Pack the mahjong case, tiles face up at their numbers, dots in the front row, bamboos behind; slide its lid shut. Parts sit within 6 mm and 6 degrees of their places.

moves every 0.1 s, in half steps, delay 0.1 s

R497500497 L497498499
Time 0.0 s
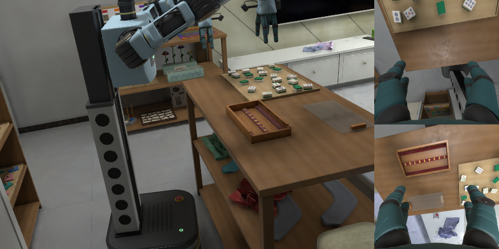C525 R565581602500600500493500600112t519434631i519566631m481566631r481434631e506539556 L510604697500600500507500400112t519566631i519434631m481434631r481566631e449562741

B500501496
B500504486
B500508471
B501512456
L499500498 B502515444
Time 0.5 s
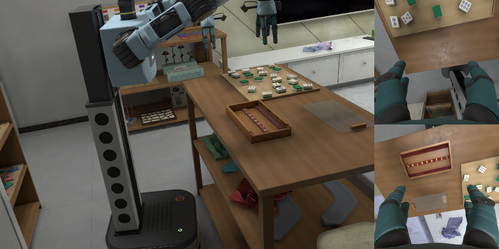C525 R564581597500600499499501600112t519434631i519566631m481566631r481434631e503540554 L515604695500600500501500400112t519566631i519434631m481434631r481566631e454562741

B502517434
B502519427
R497498497 B502520424
B502521424
R497498499 B502520426
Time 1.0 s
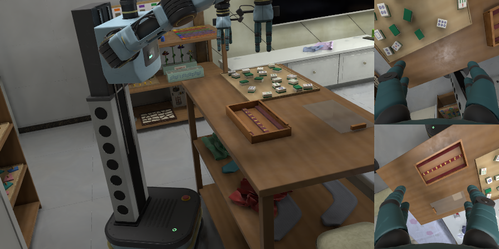C525 R556581572500600500523500597112t519434631i519566631m481566631r481434631e488540546 L533604679500600500477500403112t519566631i519434631m481434631r481566631e484562740

B501518432
B501515441
B501513452
B501509465
B500505480
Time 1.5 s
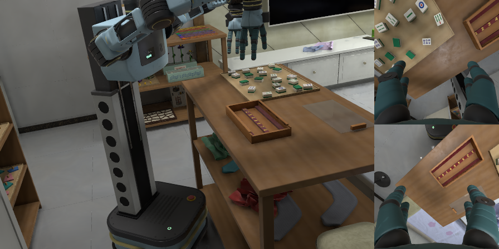C525 R545581552500600500544500590112t519434631i519566631m481566631r481434631e471540542 L545604662500600500456500410112t519566631i519434631m481434631r481566631e512562731

hold
hold
hold
hold
hold
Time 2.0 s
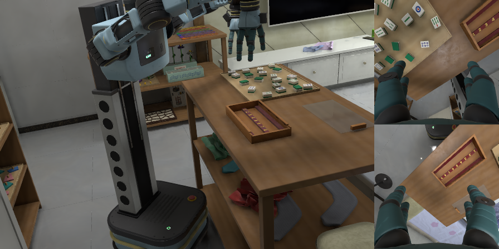C525 R543581551500600500546500589112t519434631i519566631m481566631r481434631e468539541 L546604660500600500454500411112t519566631i519434631m481434631r481566631e516562729

R497504499 L497502499
R496516500e503518501 L497514499e502516499
R496532500e503536501 L496532500e502532499
R496546500e503550503 L497546499e502546499
R497548499e503554503 L497548499e501550497
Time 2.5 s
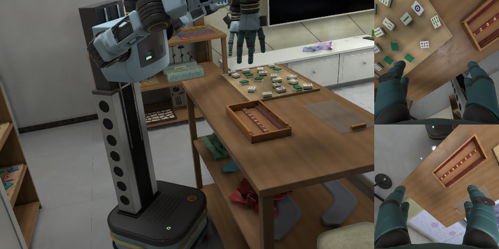C525 R543584551500600499546501589112t519434631i519566631m481566631r481434631e468541541 L546607660500600500454500411112t519566631i519434631m481434631r481566631e516563729

R497538499e502542504 L497536499e501540497
hold
hold
hold
hold
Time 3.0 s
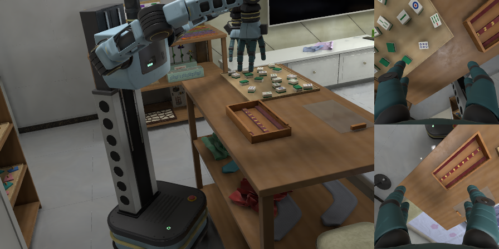C525 R543590551500600500546500589112t519434631i519566631m481566631r481434631e468548542 L546612660500600500454500411112t519566631i519434631m481434631r481566631e516570729

hold
R500518515502496499500t500512500i500488500m500488500r500512500 L500510515t500488500i500512500m500512500r500488500
R502536530507486495500 L501522532500498500500
R501552539516462487500t500511500i500489500m500489500r500511500 L502536556499488507500t500489500i500511500m500511500r500489500
R500558535528434475500t500510499i500490499m500490499r500510499 L504546570497474512500t500489499i500510499m500510499r500490499
R499558529534410464500t500511500i500490500m500490500r500510500 L506552580496456521500t500489500i500511500m500511500r500489500
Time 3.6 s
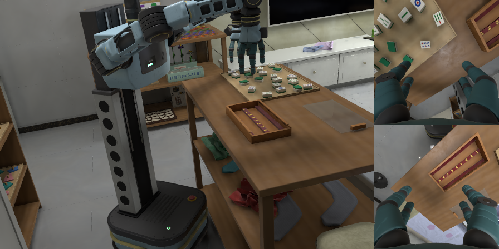C525 R544594554502600502540497592093t519446631i519555632m481555632r481445632e468549540 L546615664499600500455499411093t519554631i519445631m481445631r481555631e513573732

R501556522539398453500t500511500i500489500m500489500r500511500 L508558584496444530500t500489500i500511500m500511500r500489500
R502554521537394443500t500512500i500489500m500489500r500511500 L508560586498434536500t500488500i500512500m500512500r500488500
R507554521533394436500t500504500i500489500m500489500r500511500 L508562586499430539500t500488500i500511500m500511500r500489500
R509552522528398427500t500505500i500496500m500496500r500504500 L509564583505430541500t500488500i500511500m500511500r500489500
R512550523525400420500t500503500i500496500m500496500r500504500 L510568580507432541500t500493500i500512500m500512500r500488500
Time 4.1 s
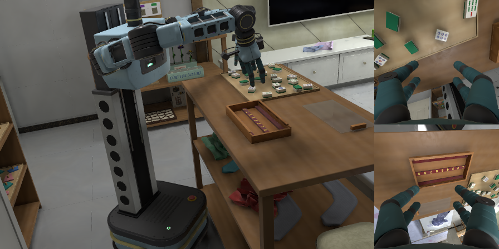C525 R545605560519593532474474593063t519461631i519541631m481541631r481459631e460560524 L548626680481598493490491401061t519537631i519460631m481460631r481540631e505581738

R515550524520406413500t500508499i500491499m500491499r500509499 L511572571509440537500t500495500i500506500m500506500r500494500
R518548527517412408500t500502500i500498500m500498500r500502500 L510574563509450531500t500496500i500505500m500505500r500495500
R522546532512418401500t500508499i500487498m500487498r500513498 L507568547509468522500t500497499i500505499m500504499r500496499
R525544537510424396500t500498500i500502500m500502500r500498500 L503560532506482513500t500489497i500516496m500516496r500484496
R525542544507432388500 L501540517504492505500t500496499i500506499m500506499r500494499
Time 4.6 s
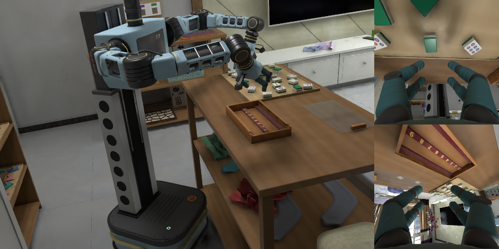C525 R549614566536571561416497554051t519467631i519533631m481533631r481467631e455579516 L550640693461591486529498404042t519528631i519470631m481470631r481530631e504583738

R526540550506440387500 L499522507t500502501i500499501m500499501r500501501
R527536563503452390500 Lt500505502
R526532571501464402500t500499500 Lt500504501i500495501
R524524581501478430500 Lm500498500r500502500
R520516578502488458500
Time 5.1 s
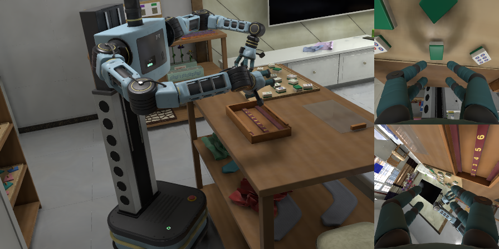C525 R555621577546539580420557519055t519465631i519535631m481535631r481465631e454600520 L550645695460591486533500405037t519527631i519474631m481473631r481527631e505583738

R512508558
R506504534
hold
hold
hold
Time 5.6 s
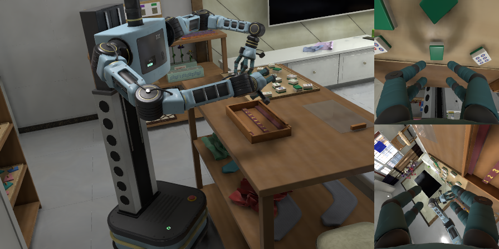C525 R558623588548530582431571515055t519464631i519535631m481536631r481465631e457606525 L550645695460591486533500405039t519528631i519472631m481473631r481527631e505583738

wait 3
R496498500
R495498498 L496496500
hold
R495498498
hold
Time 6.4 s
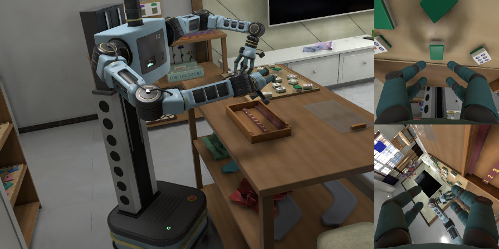C525 R558623588548530582431571515055t519464631i519535631m481536631r481465631e457606524 L550645695460591486533500405039t519528631i519472631m481473631r481527631e505583738

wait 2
L497510497
L495522498
L496534500
L496536500
L498536501
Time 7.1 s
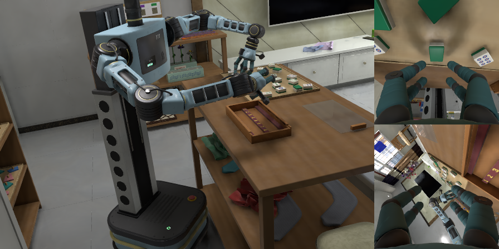C525 R558623588548530582431571515055t519464631i519535631m481536631r481465631e457606524 L549647695460591486533500405039t519528631i519472631m481473631r481527631e505583738

L497532499
L497526499
L497518499
hold
hold
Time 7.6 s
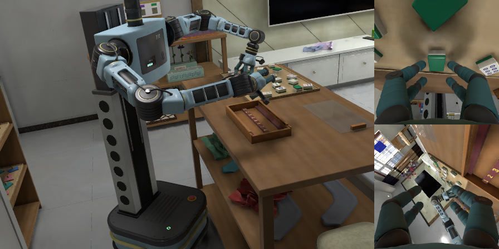C525 R558623588548530582431571515055t519464631i519535631m481536631r481465631e457606524 L549654695460590486533500405039t519528631i519472631m481473631r481527631e506583737

hold
hold
L498500501499500498500t500495500i500505500m500505500r500495500
hold
Lt500495500i500505500
Lt500496500i500505500m500505500r500495500
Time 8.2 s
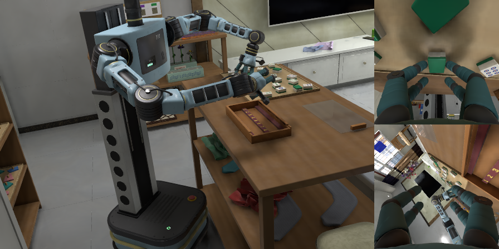C525 R558623588548530582431571515055t519464631i519535631m481536631r481465631e457606524 L550654695460591486533500405031t519524631i519476631m481476631r481524631e506583737

Lt500497499i500505499m500505499r500495499
L497494499t500494498i500510497m500510497r500490497
L498472496t500491497i500513496m500512496r500488496
L498442494497502499500t500492498
L498406486485512500500t500491498i500513496m500507498r500493498
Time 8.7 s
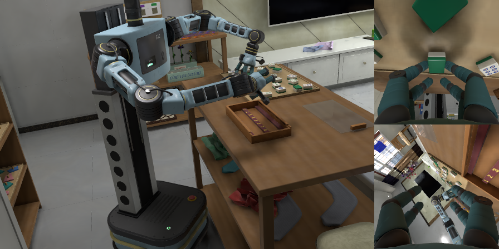C525 R558623588548530582431571515055t519464631i519535631m481536631r481465631e457606524 L550653695460591486533500405025t519521630i519479631m481487628r481513628e506583737

L500382474472524501500
L503374451456538499500t500493498i500512496m500500501r500500501
L505378426445546498500t500494498i500510497m500497501r500503501
L508400401435552495500t500496499i500507498m500494502r500506502
L511426384427554492500t500497500i500505499m500493502r500507502
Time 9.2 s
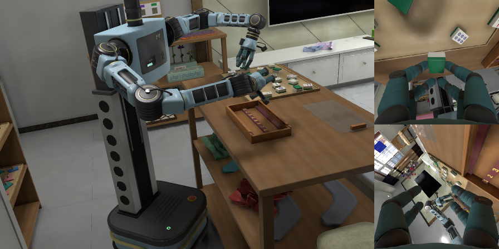C525 R558623588548530582431571515055t519464631i519535631m481536631r481465631e457606524 L550632687458587474514478404025t519520631i519479631m481490628r481510628e505582738

L513452373423554487500t500498500i500504499m500494502r500506502
L514472366419552483500t500497499i500505499m500497501r500503501
L515484361416550477500
L516492360417546473500
L516496358415542469500t500495499i500508498m500502500r500498500
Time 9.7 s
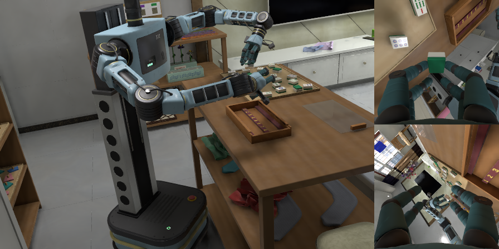C525 R558623588548530582431571515055t519464631i519535631m481536631r481465631e457606524 L553623662451571450479434428026t519521631i519478631m481484630r481516630e514578732

L517498356415538464500t500494499i500511497m500504499r500496499e553498445
L514500350416534462500t500493498m500505498r500495498
L515500346419528458500t500494498i500510497m500503499r500497499
Re503498501 L510502339421524458500t500496499i500507498m500499500r500501500e552544432
L505502335425520458500t500497499i500506498m500496501r500504501e547570426
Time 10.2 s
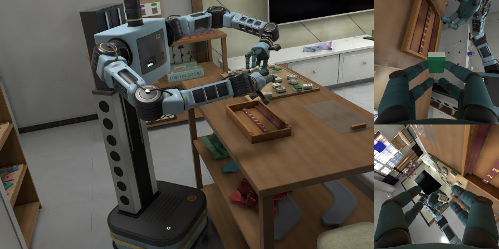C525 R558623588548530582431571515055t519464631i519535631m481536631r481465631e456606524 L556623634449549430449417479025t519520631i519479631m481488628r481512628e524578721

L500504337433514461500t500498500i500504499m500495502r500505502e539584424
L494502344445508467500m500495502r500505502e532584423
L488502366463504479500i500506499m500498501r500502501e524572429
L487500393477500488500t500496499e516556441
L487500429t500497499i500505499
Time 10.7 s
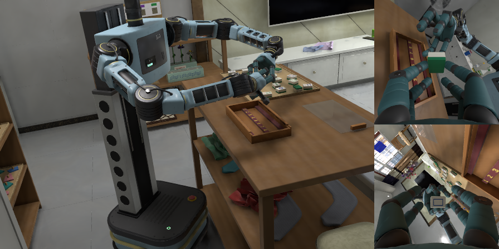C525 R558623588548530582431571515055t519464631i519535631m481536631r481465631e456606524 L556623605450532419432428514026t519521631i519478631m481483630r481517630e532591707

Li500504499m500499500r500501500
L495498483t500498499i500503499r500502500
Lt500499500m500498500
Lt500498500i500505499m500499500r500501500
Lt500495499i500509498m500504499r500496499
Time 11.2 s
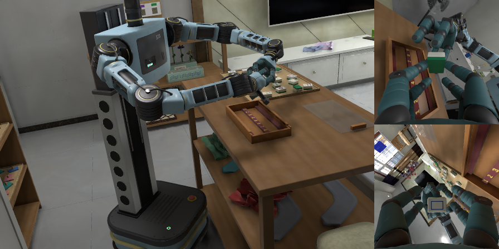C525 R558623588548530582431571515055t519464631i519535631m481536631r481465631e457606524 L555623598451530418430430515027t519521631i519478631m481482630r481518630e533595702

Lt500494498i500511497m500506498r500493498
Lt500493498m500506498
Lt500495499i500508498m500502500r500498500
Lt500496499i500506498m500498500r500502500
Lt500497499i500505498m500497501r500504501
Lt500497499i500504499m500496501r500504501
L498498505t500498499i500504499m500496501r500504501
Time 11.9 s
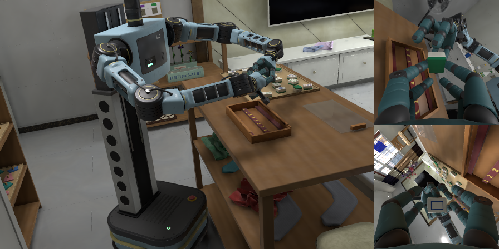C525 R558623588548529582431571515055t519464631i519535631m481536631r481465631e456606524 L555623598452530418430430515026t519521631i519478631m481485629r481515629e533595702

L502500530503500501500i500505499m500498501r500501501e491508515
L505500563506498504500t500496499i500508498m500502500r500498500e484512533
L506500606522496515500t500493498i500511497m500506498r500494498e472502557
L505498639539492525500i500513496m500507497r500493497
L499498659559488536500i500511497m500504498r500496498
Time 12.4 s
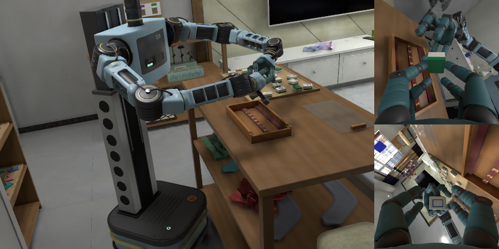C525 R558623588548529582431571515055t519464631i519535631m481536631r481465631e456606524 L556623605452532418432428512026t519521631i519479631m481484630r481515630e531596707

L494498668573482543500t500495499i500509498m500500501r500500501
L486500667582476545500t500496499i500507498m500497501r500503501
L483500664587470546500t500497500i500506499m500496502r500504502
L479500659592462543500i500505499m500496501r500504501
L479502655594458542500t500498500r500504501
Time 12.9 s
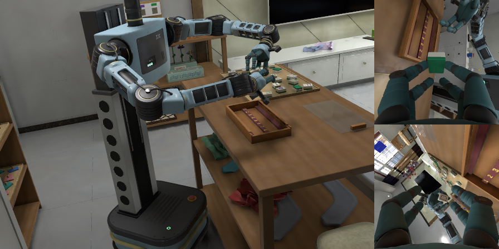C525 R558623588548529582431571515055t519464631i519535631m481536631r481465631e457606524 L555623636450553431453417470026t519521631i519478631m481486629r481514629e523588722

L479502650594452538500i500504499m500497501
L480506648595448533500r500503501
L480510646592444526500m500498501
L480520646589442521500t500498499i500503499
L481540643587440515500m500498500
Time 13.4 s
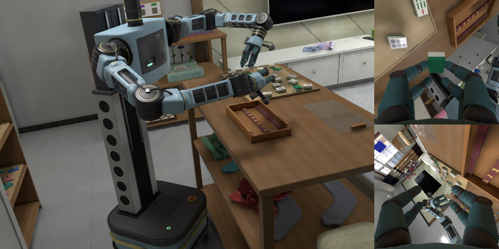C525 R558623588548529582431571515055t519464631i519535631m481536631r481465631e457606524 L552625666453576455490445417026t519521631i519478631m481483630r481518630e514582732

L482564636581442511500r500501500
L486594615570448505500m500499500
L488616590555458502500t500497499i500507498m500503499r500497499
L491618560537472500500t500495499i500510497m500506498r500494498
L492606536t500494499i500512497m500507498r500493498
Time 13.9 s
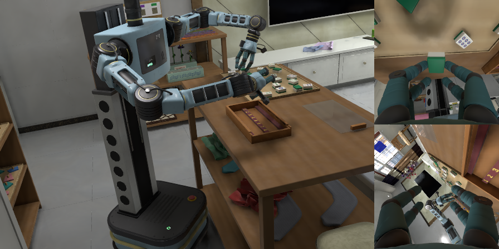C525 R558623588548530582431571515055t519464631i519535631m481536631r481465631e457606524 L550638690459589480526491404027t519521631i519478631m481481631r481519631e506580737

L495576519510494498500i500511497
L497548508i500509498m500502500r500498500
L497524503t500495499i500506499m500499501r500502501
Lt500496499i500505499m500497501r500504501
Lt500497499i500505499m500496501r500504501
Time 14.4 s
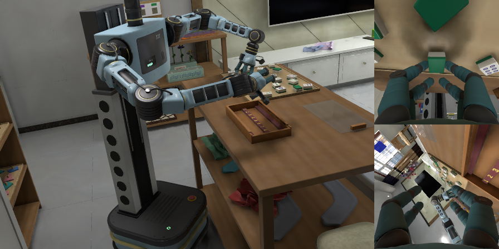C525 R558623588548530582431571515055t519464631i519535631m481536631r481465631e457606524 L549654695460590486533500406026t519521631i519479631m481487629r481513629e506581737

Lt500498500i500504499m500496501r500504501
hold
Lm500497501r500503501
Lt500498499i500503499m500499500r500501500
L497500499t500499500i500501500r500499500
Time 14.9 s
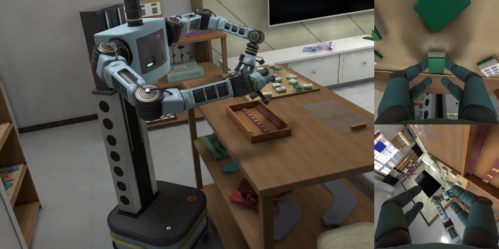C525 R558623588548530582431571515055t519464631i519535631m481536631r481465631e457606524 L549654695460591486533500406027t519521632i519478632m481483630r481517630e506581737

Lt500501500i500499500r500500499
Lt500503500i500497500m500498500r500502500
L497496499t500505500i500495500m500495500r500505500
L497488499t500515499i500485499m500483500r500517500
L499476498t500513500i500488500m500484501r500516501
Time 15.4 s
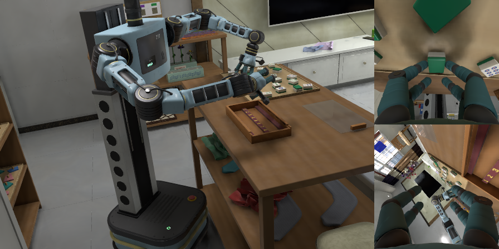C525 R558623588548530582431571515055t519464631i519535631m481536631r481465631e457606524 L549654695460591486533500405032t519524632i519476632m481481630r481519630e506581737

L504456500499502498500t500509499i500491499
L512438503497506493500m500493500r500507500
L532426508489520474500
L553424512482538453500r500502500
L570438516478556433500e461488521
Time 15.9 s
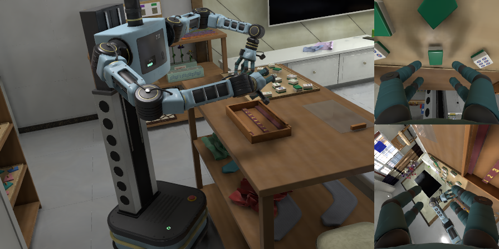C525 R558623588548530582431571515055t519464631i519535631m481536631r481465631e457606524 L552646696463592486530497405056t519536631i519464631m481465631r481535631e505580738

L580454518481566421500e452490525
L580476520487572414500e447496525
L578494519495574411500e444492522
L566522517502572412500e444494522
L554544514507566419500
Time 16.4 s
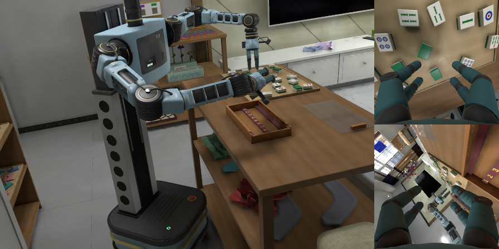C525 R558623588548530582431571515055t519464631i519535631m481536631r481465631e457606524 L567639699503598481483482403056t519536631i519464631m481464631r481536631e496578742

L536560508508550438500
L519564505506532458500
L507550501503516477500
L500530500502508488500
hold
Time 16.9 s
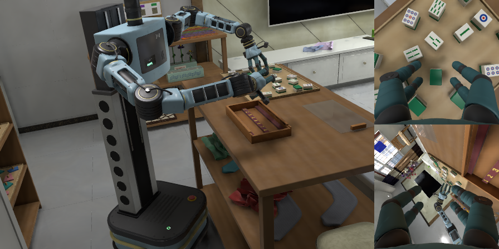C525 R558623588548530582431571515055t519464631i519535631m481536631r481465631e457606524 L576648701534591479450499414056t519536631i519464631m481464631r481536631e490577744

hold
hold
hold
hold
L499510498500498500500t500495500i500505500m500505500r500495500
L499520498500496500500
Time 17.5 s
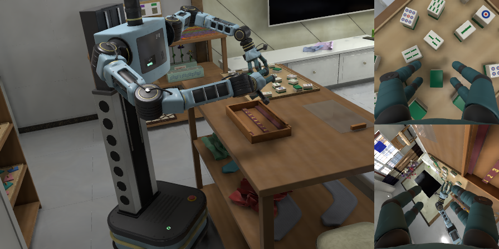C525 R558623588548530582431571515055t519464631i519535631m481536631r481465631e457606524 L576650701536591478448500414056t519536631i519464631m481464631r481536631e490577744

L499526498t500495500m500505500r500495500
L499522498t500495500i500505500m500505500r500495500
L497514499t500496500i500505500m500505500r500495500
Li500505500m500505500r500495500
Li500503500m500502500r500498500
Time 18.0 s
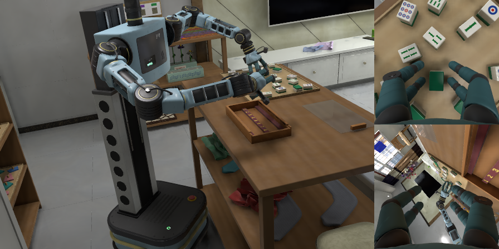C525 R558623588548530582431571515055t519464631i519535631m481536631r481465631e457606524 L576654701536591479450500414043t519529631i519470631m481470631r481530631e491577744

Lt500496499i500505499m500505499r500495499
Lt500499500i500501500m500499500r500501500
Li500499500m500499500r500501500
Lt500496501i500504501m500504501r500496501
L500500500499500498500m500504500r500495500
Lt500495500m500505500
Lt500499500i500502500m500502500
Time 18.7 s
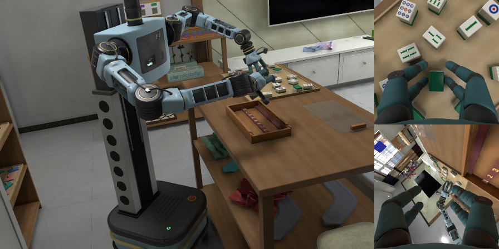C525 R558623588548530582431571515055t519464631i519535631m481536631r481465631e457606524 L576654701537591479450500414030t519523631i519477631m481476631r481524631e491577744

Lt500495498i500507498m500507498r500493498
Lt500498500i500502500m500503500r500497500
L497492499t500497499i500505499m500505499r500495499
L497468497502502499500t500496499i500508498m500509498r500491498
L496438491502508499500t500493498i500512496m500513496r500487496
L493406479504532498500t500501501i500497501m500502500r500499500
L488386462505562496500r500499500
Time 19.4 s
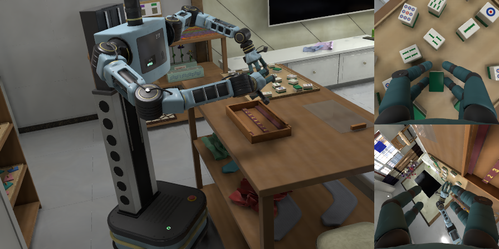C525 R558623588548530582431571515055t519464631i519535631m481536631r481465631e457606524 L576651701537590479449500414013t519516629i519486629m481479631r481521631e490577744

L483382440504588494500
L479388420502606490500
L474406404500616485500t500501500m500503499r500497499
L472424394498620479500e543518488
L468446390493622475500m500504499r500496499
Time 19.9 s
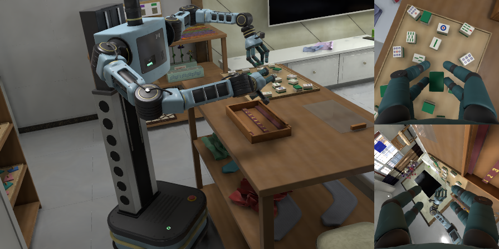C525 R558623588548530582431571515055t519464631i519535631m481536631r481465631e457606524 L573631690526590465413506451023t519520631i519480631m481478631r481522631e491577744

L468462390489620470500
L467474392483620466500
L469482396479618461500m500505499r500496499
L470486400473616457500r500495499
L472488403469614452500
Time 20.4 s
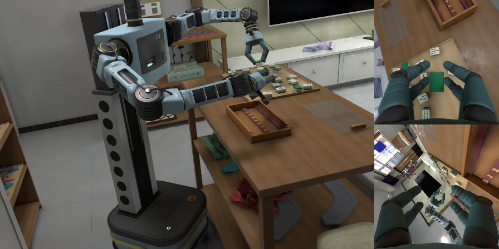C525 R558623588548530582431571515055t519464631i519535631m481536631r481465631e457606524 L567623669507584446406524526023t519520631i519480631m481479631r481522631e499579741

L473492407465610448500m500505499
L477494410459606446500r500494499
L479496411455602441500m500506499
L483498409450598439500
L484500407446594436500r500494499
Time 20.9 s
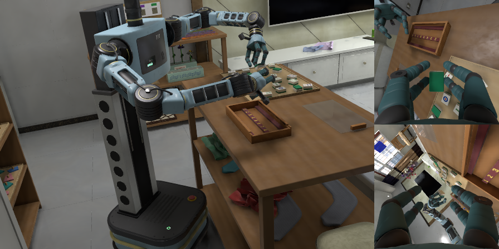C525 R558623588548530582431571515055t519464631i519535631m481536631r481465631e457606524 L562622651486570430458560568023t519520631i519480631m481479631r481521632e509580736

L486500402441588434500
L488502396438584431500r500493498
L490504391433578431500e566528430
L489506383431572430500m500506498
L490508374429566430500m500507498r500492498
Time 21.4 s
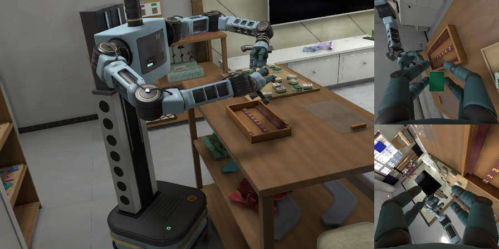C525 R558623588548530582431571515055t519464631i519535631m481536631r481465631e457606524 L559622632467551421526586544023t519520631i519480631m481479632r481521632e521585725

L486508367432556433500e556568402
L485506363438546442500e545582396
L481504375454530459500r500492497e532578406
L481500395
L485498430
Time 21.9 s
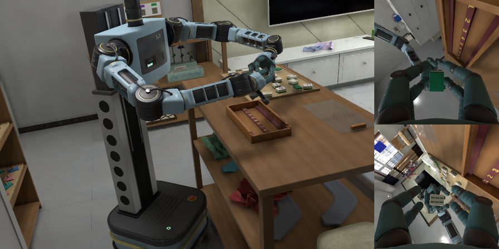C525 R558623588548530582431571515055t519464631i519535631m481536631r481465631e457606524 L557623607453533418567574491023t519520631i519480631m481479632r481521632e531596707

Lm500508498r500491498
L494498485r500491498
Lm500508497
Lr500491497
hold
